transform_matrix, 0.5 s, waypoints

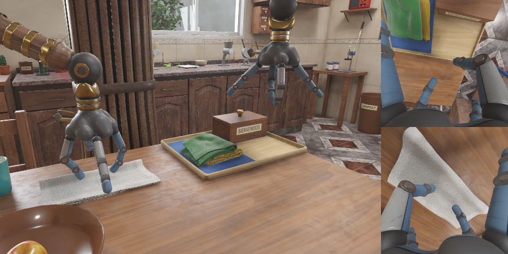R 447 -202 44, 0 0 -100, 1 100 0, 68, tips 0 -44 179, 146 0 157, 0 43 179, -146 0 158. L 545 366 213, 0 -1 -100, -82 57 -1, 65, tips 0 42 179, 146 0 157, 0 -42 179, -144 0 159. Base. Camera 1169 -297 389, -83 46 -30, 48 87 0
right matrix: -1.000 0.014 0.002 0.447 0.014 1.000 -0.002 -0.202 -0.002 -0.002 -1.000 0.044; gripper: 0.068; thumb: 0.000 -0.044 0.179; index: 0.146 0.000 0.157; middle: 0.000 0.043 0.179; ring: -0.146 0.000 0.158
left matrix: -0.568 -0.823 0.004 0.545 -0.823 0.568 -0.006 0.366 0.003 -0.007 -1.000 0.213; gripper: 0.065; thumb: 0.000 0.042 0.179; index: 0.146 0.000 0.157; middle: 0.000 -0.042 0.179; ring: -0.144 0.000 0.159
base: 0.000 0.000 0.000

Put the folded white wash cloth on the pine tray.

right matrix: -1.000 0.014 0.003 0.447 0.014 1.000 -0.002 -0.200 -0.003 -0.002 -1.000 0.031; thumb: 0.000 -0.043 0.179; index: 0.147 0.000 0.157; middle: 0.000 0.044 0.179; ring: -0.145 0.000 0.158
left matrix: -0.670 -0.742 0.001 0.566 -0.742 0.670 -0.001 0.460 0.000 -0.002 -1.000 0.212; thumb: 0.000 0.043 0.179; ring: -0.147 0.000 0.157
